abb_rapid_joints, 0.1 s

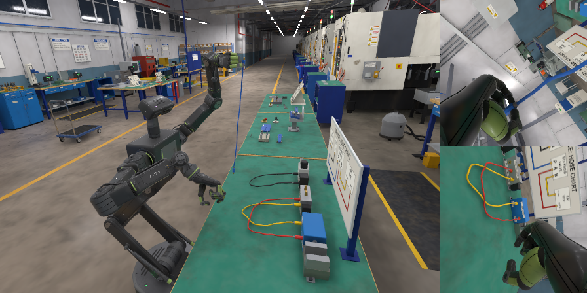R joints 98 74 -77 120 69 -75 2, 478 -339 173, 30 -43 -85, 82 58 0, 14, tips 17 26 107, 17 68 108, 6 44 74, -10 40 66, -22 39 60. L joints 134 29 -57 71 76 -71 -61, 497 141 668, 98 18 -6, -18 98 0, 2, tips 18 -34 106, 19 -57 107, 7 -45 62, -10 -43 56, -22 -42 50. Torso joints 340. Base. Camera 797 -1115 743, -32 88 -36, 95 32 -5
T_ROB_R: MoveAbsJ [98.4,74.2,-76.5,120.2,69.2,-74.8,1.6], vmax, fine, tool0;
T_ROB_R: g_MoveTo 14.4;
T_ROB_R: Set_thumb [17.1,26.3,106.7];
T_ROB_R: Set_index [17.2,67.7,107.5];
T_ROB_R: Set_middle [6.4,43.6,74.4];
T_ROB_R: Set_ring [-10.2,40.2,65.7];
T_ROB_R: Set_little [-21.7,39.2,59.6];
T_ROB_L: MoveAbsJ [133.9,28.7,-57.4,70.9,76.3,-71.5,-61.4], vmax, fine, tool0;
T_ROB_L: g_MoveTo 1.9;
T_ROB_L: Set_thumb [17.7,-34.1,106.0];
T_ROB_L: Set_index [18.6,-57.1,106.9];
T_ROB_L: Set_middle [6.7,-44.8,62.3];
T_ROB_L: Set_ring [-9.6,-42.8,55.5];
T_ROB_L: Set_little [-22.0,-41.9,50.4];
Set_torso [340.0];
Set_base [0.0,0.0,0.0];

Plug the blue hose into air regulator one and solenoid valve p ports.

T_ROB_R: MoveAbsJ [98.5,73.7,-76.6,120.3,68.9,-75.2,2.0], vmax, fine, tool0;
T_ROB_R: g_MoveTo 14.6;
T_ROB_R: Set_thumb [16.6,25.6,106.1];
T_ROB_R: Set_index [16.7,67.7,107.4];
T_ROB_R: Set_middle [6.4,43.3,74.4];
T_ROB_R: Set_ring [-10.3,40.4,65.8];
T_ROB_R: Set_little [-21.4,39.2,59.7];
T_ROB_L: MoveAbsJ [133.7,29.1,-57.3,71.0,76.4,-71.4,-61.6], vmax, fine, tool0;
T_ROB_L: g_MoveTo 0.0;
T_ROB_L: Set_thumb [20.1,-53.7,95.1];
T_ROB_L: Set_index [22.7,-39.1,95.0];
T_ROB_L: Set_middle [6.7,-44.6,62.8];
T_ROB_L: Set_ring [-9.7,-43.0,55.5];
T_ROB_L: Set_little [-21.7,-41.9,50.3];
Set_base [-16.4,-33.9,3.0];
